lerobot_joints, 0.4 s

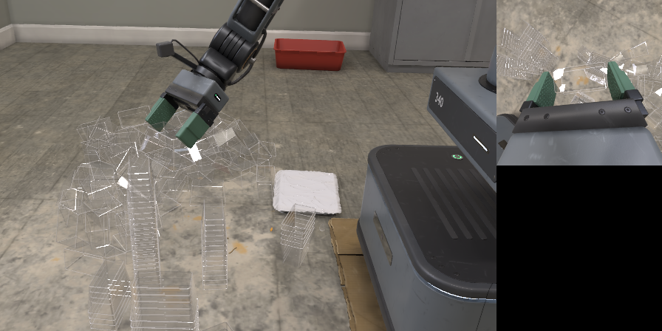R joints 21 62 87 87 44 -138, 628 -69 342, 56 52 -65, 68 -73 0, 84. Torso joints 54. Camera 491 752 681, 0 -90 -44, -100 -1 2
{"j1.pos": 20.5, "j2.pos": 62.3, "j3.pos": 87.4, "j4.pos": 87.3, "j5.pos": 43.7, "j6.pos": -138.0, "grip.pos": 90, "t1.pos": 53.5}

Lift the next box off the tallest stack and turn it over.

{"j1.pos": 19.1, "j2.pos": 61.1, "j3.pos": 82.8, "j4.pos": 47.0, "j5.pos": 51.0, "j6.pos": -129.8, "grip.pos": 83, "t1.pos": 53.5}
